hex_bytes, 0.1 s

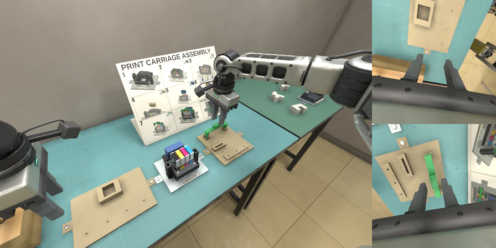R 120 367 459, 0 100 -1, -54 1 84, 30. L -256 311 135, 1 100 -1, 55 -1 -84, 44. Base. Camera 448, 0 65 76, 100 0 0

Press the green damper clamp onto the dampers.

800800800800800800BAE7FD80180B8008008009A1800800800
